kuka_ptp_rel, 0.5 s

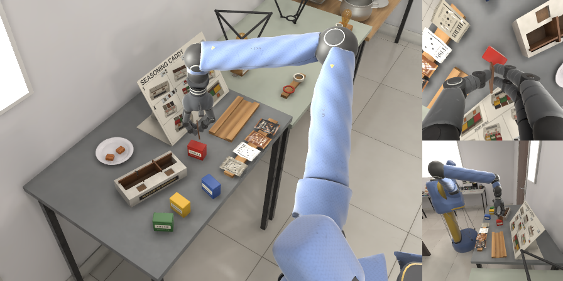R joints 10 117 -24 102 -70 23 82, 486 -817 133, 2 0 -100, 96 29 2, 0, tips 0 -12 176, 15 10 178, -15 10 178. Torso joints 609. Base. Camera 217 375 1333, 12 -68 -72, -98 -18 0

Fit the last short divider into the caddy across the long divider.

PTP_REL {A1 -15.40, A2 1.40, A3 18.04, A4 3.68, A5 2.03, A6 1.00, A7 -4.49}
GRIP(0.0)
SET_torso({t1 -1.5})
